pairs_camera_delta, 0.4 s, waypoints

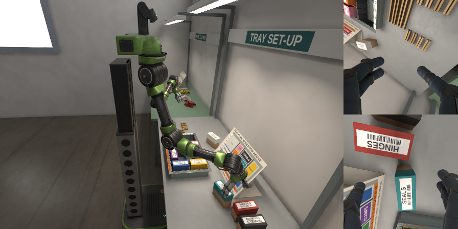R 348 419 935, -3 89 46, -91 17 -38, 126, tips 0 -74 146, 12 73 146, -12 73 147. L 83 -140 1746, 37 93 4, -30 7 95, 59, tips 0 39 145, 12 -38 147, -12 -38 146. Base. Camera 1791, 2 -89 -45

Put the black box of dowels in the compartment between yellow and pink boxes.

R: position x=+62 y=+74 z=-112 rotation rx=-0.9 ry=+17.7 rz=+8.4 thumb thumb_x=+0 thumb_y=+0 thumb_z=+1 index index_x=+0 index_y=+0 index_z=+0 middle middle_x=+0 middle_y=-1 middle_z=+0 | L: position x=+0 y=+0 z=-1 rotation rx=+0.1 ry=+0.0 rz=+0.0 grip=+1 thumb thumb_x=+0 thumb_y=+0 thumb_z=+0 index index_x=+0 index_y=+0 index_z=+0 middle middle_x=+0 middle_y=+0 middle_z=+0 | base forward=+0 left=+0 turn_left=+0.0
